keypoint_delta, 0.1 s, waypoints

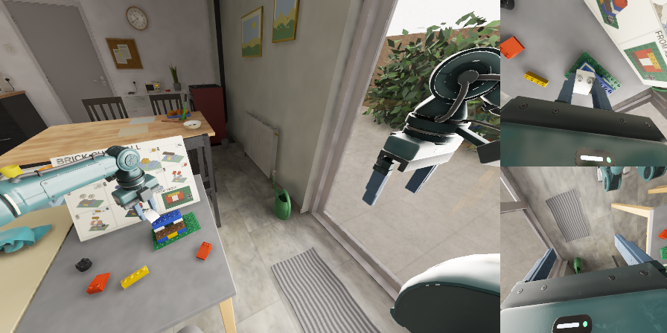R 291 226 259, 0 100 0, -95 0 -30, 110. L -341 430 386, 0 100 -1, 48 1 88, 30. Base. Camera 541, 0 54 84, 100 0 0

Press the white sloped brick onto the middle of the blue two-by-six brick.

R500500500 L535510514506500483494500521 B500501500
